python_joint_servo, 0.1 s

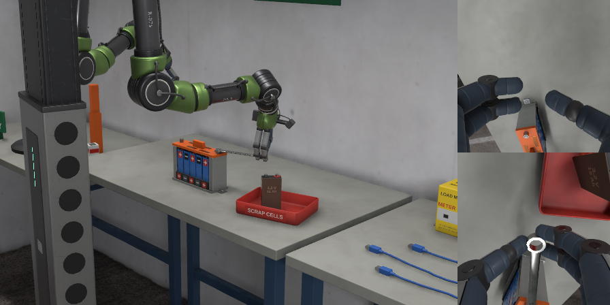R joints 3 -5 99 32 -68 134, 464 -173 137, -7 8 -99, -76 -65 1, 8, tips 0 -13 144, 12 11 146, -12 13 145. L joints 31 -19 130 23 -78 145, 361 341 251, 0 0 -100, 99 -10 0, 22, tips 0 20 130, 12 -19 131, -12 -19 131. Torso joints 834. Base. Camera -619 -1836 708, 48 83 -27, 87 -50 0
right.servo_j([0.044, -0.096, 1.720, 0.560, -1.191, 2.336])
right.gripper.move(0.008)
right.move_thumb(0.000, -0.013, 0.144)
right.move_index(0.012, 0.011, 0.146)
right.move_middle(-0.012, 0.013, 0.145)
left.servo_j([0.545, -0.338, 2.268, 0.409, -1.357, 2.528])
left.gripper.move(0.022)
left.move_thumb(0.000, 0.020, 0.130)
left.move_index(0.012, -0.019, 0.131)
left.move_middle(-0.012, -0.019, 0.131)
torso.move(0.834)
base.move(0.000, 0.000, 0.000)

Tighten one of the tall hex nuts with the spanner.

right.servo_j([0.074, -0.215, 1.830, 0.469, -1.082, 2.529])
right.gripper.move(0.000)
right.move_thumb(0.000, 0.012, 0.131)
right.move_index(0.012, -0.005, 0.139)
right.move_middle(-0.012, -0.010, 0.133)
left.servo_j([0.544, -0.339, 2.268, 0.408, -1.357, 2.528])
